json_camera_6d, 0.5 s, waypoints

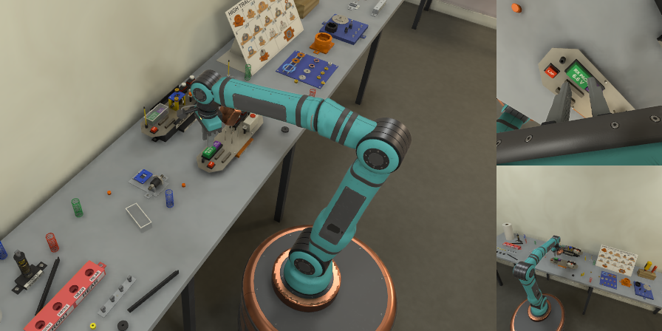R -135 -86 1679, -6 68 74, -48 -66 57, 26. Camera 2125, 6 -68 -73
{"arm": {"position": [-0.135, -0.086, 1.679], "rotation": [-0.876, 0.320, -0.360, -0.478, -0.664, 0.574], "gripper": 0.026}}

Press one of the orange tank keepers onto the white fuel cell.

{"arm": {"position": [-0.204, 0.013, 1.617], "rotation": [-0.869, 0.324, -0.373, -0.491, -0.656, 0.573], "gripper": 0.026}}
